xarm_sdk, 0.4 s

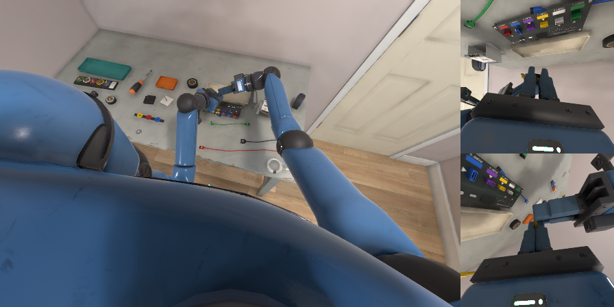R 587 260 145, -21 86 -47, -79 13 60, 6. L 562 269 128, 78 -14 -61, 29 94 16, 13. Camera 85 22 721, 37 14 -92, 37 -93 0
right.set_servo_cartesian([586.7, 259.8, 144.7, 127.6, 40.3, -139.5])
right.set_gripper_position(56)
left.set_servo_cartesian([562.3, 268.7, 127.8, 164.8, 51.1, 150.9])
left.set_gripper_position(117)

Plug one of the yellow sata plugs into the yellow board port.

right.set_servo_cartesian([586.3, 259.8, 144.8, 127.6, 40.3, -139.6])
right.set_gripper_position(0)
left.set_servo_cartesian([562.5, 268.8, 127.4, 164.8, 51.2, 150.9])
left.set_gripper_position(253)
